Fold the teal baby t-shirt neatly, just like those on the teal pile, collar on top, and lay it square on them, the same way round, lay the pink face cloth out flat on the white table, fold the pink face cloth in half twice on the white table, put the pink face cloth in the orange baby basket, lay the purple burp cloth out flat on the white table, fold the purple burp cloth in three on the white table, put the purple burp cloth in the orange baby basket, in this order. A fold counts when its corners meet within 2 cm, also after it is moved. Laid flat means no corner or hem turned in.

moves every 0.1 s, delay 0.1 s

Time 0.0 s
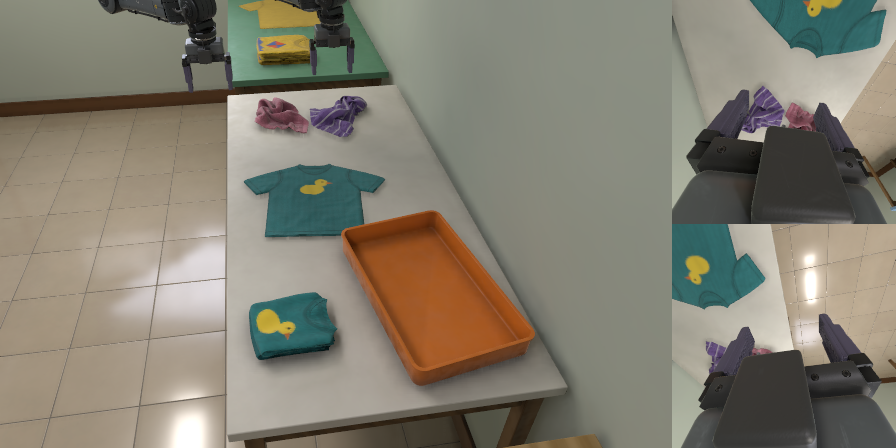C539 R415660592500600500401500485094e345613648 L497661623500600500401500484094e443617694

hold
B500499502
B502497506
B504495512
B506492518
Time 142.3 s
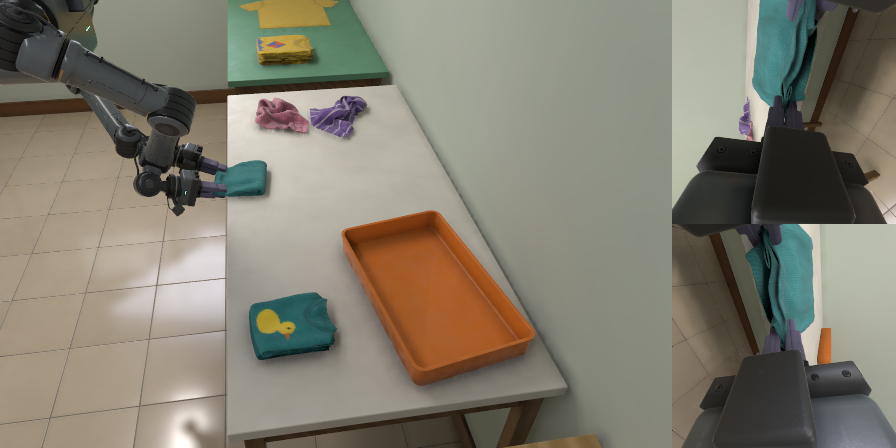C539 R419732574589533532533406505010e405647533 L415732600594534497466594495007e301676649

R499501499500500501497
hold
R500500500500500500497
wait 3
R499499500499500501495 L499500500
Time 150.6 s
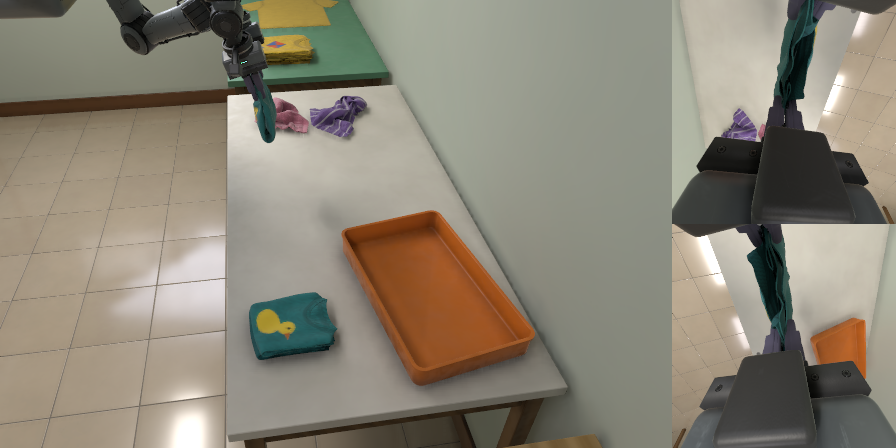C539 R455650559523595521595474515009e437540484 L451650585528595487405526485007e366635626

B534448499
B535445499
B536443499
B537442499
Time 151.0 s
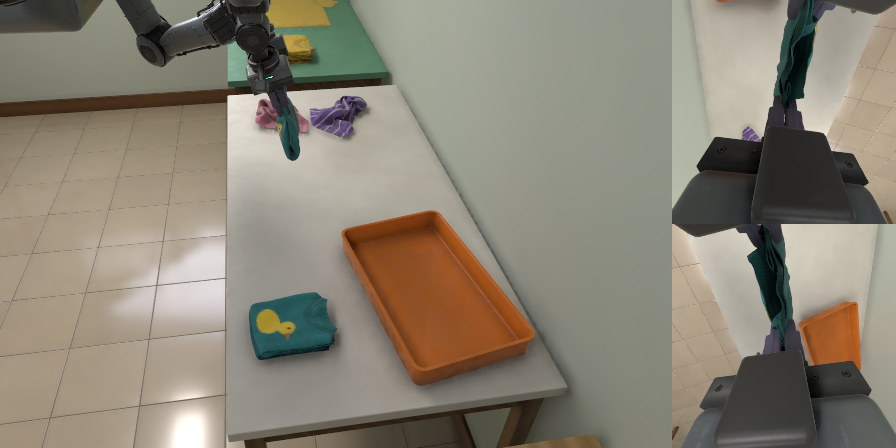C539 R472650537523595521595474515009e454540462 L468650564528595487405526486007e384635605

B538442499
B538442499
B537443499
B536444499
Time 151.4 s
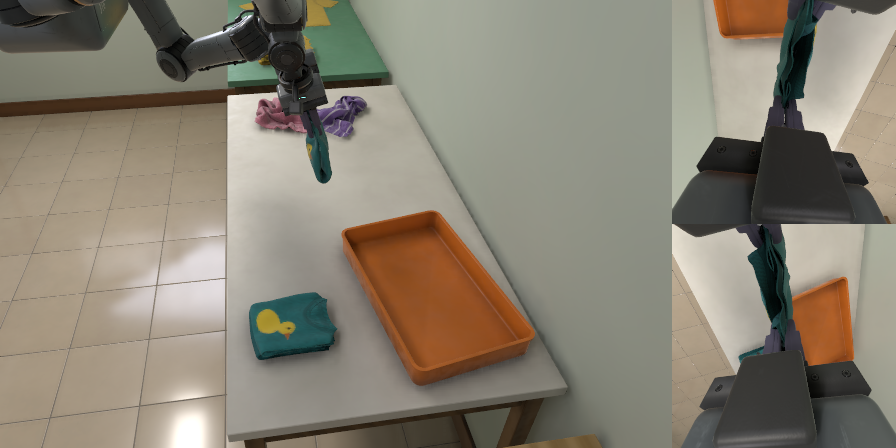C539 R494650510523595521596474514009e478540432 L490650536528595487404526486007e408635575

B534446499
B532449499
B530453499
B528458499
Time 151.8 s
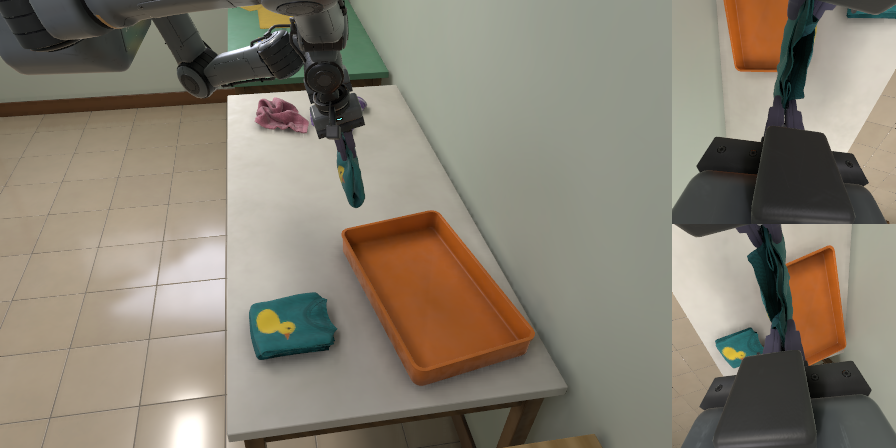C539 R509650490523595520596474514009e491540415 L506650516528595486404526486007e421635558

B524463499
B521468499
B517473499
B513479499
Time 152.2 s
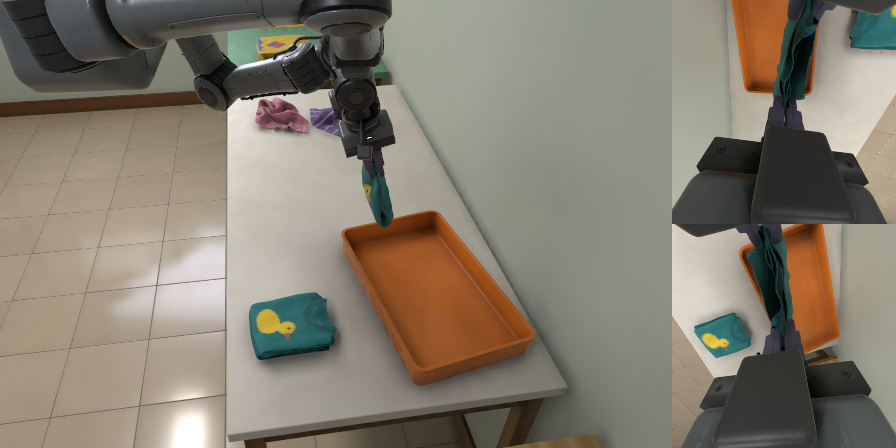C539 R522650473523595520596474514009e504540399 L518650500528595486404526487007e434635542

B509486500
B505493500
hold
hold
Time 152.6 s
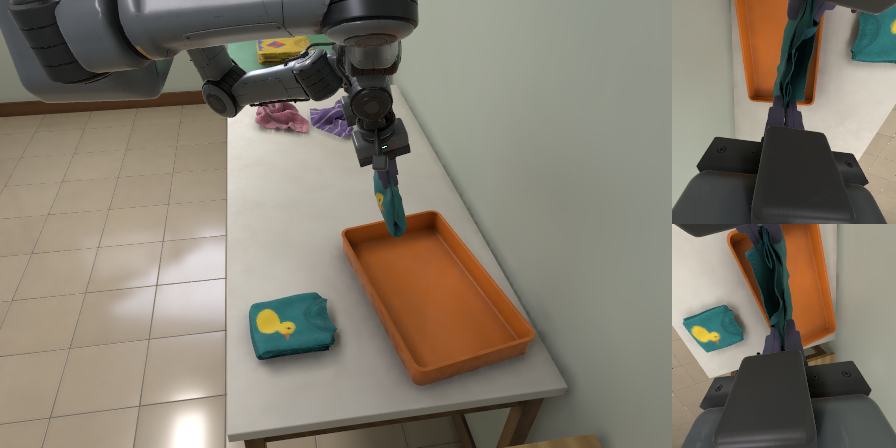C539 R527650467523595520596474514009e509540392 L524650494528595486404526487007e439635536

hold
hold
hold
Le503499503
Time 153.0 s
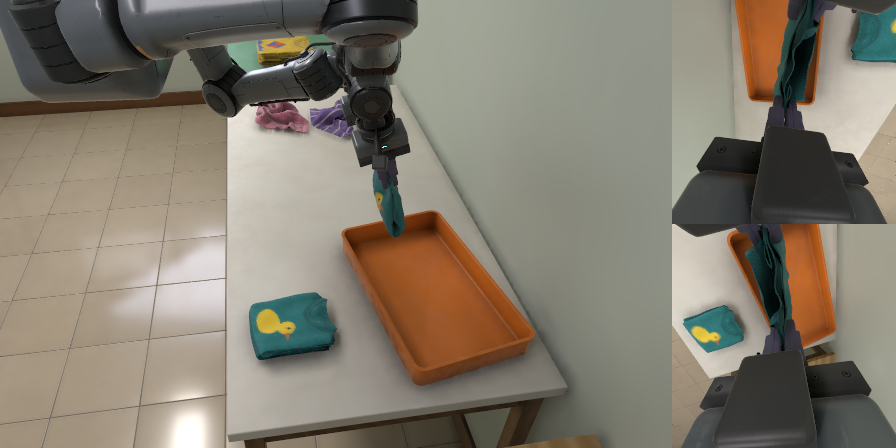C539 R527650467523595520596474514009e508540392 L523650494528595486404526487007e439635536

Le510496509
Le516492514
Le518490516
Le519489515
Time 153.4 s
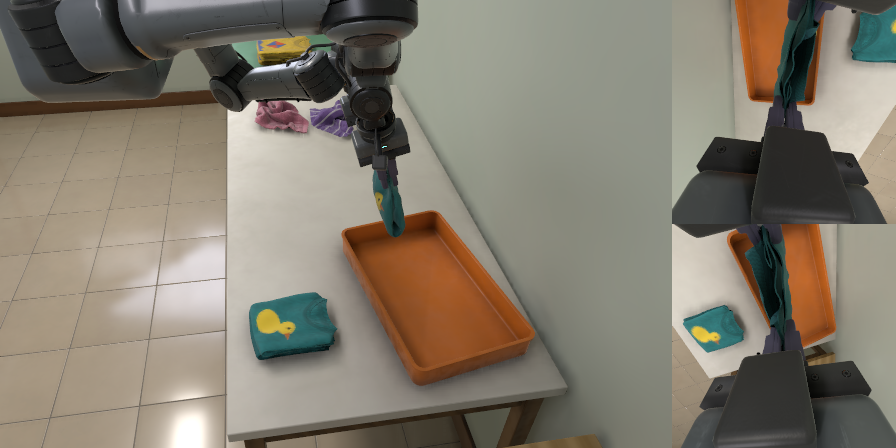C539 R527650467523595520596474514009e508540392 L523650494528595486404526487007e443633539

Le520488515
Le521487515
Le521486515
hold
